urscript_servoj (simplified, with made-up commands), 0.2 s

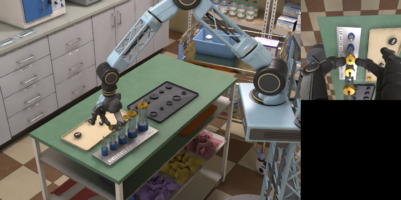R joints 16 47 31 97 -31 46 66, 760 63 148, 0 0 -100, 80 -60 0, 23, tips 0 -25 158, 30 95 176, 0 21 160, -30 95 176. Torso joints 626. Camera 464 1643 1300, 6 -84 -53, -100 -7 0
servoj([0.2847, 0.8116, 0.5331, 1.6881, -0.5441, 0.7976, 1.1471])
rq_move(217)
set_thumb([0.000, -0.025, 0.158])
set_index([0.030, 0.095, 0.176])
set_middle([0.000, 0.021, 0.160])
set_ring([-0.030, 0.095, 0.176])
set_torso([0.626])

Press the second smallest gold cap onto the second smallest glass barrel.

servoj([0.2828, 0.8354, 0.5325, 1.6863, -0.5695, 0.7792, 1.1662])
rq_move(242)
set_thumb([0.000, -0.018, 0.155])
set_index([0.030, 0.096, 0.176])
set_middle([0.000, 0.010, 0.155])
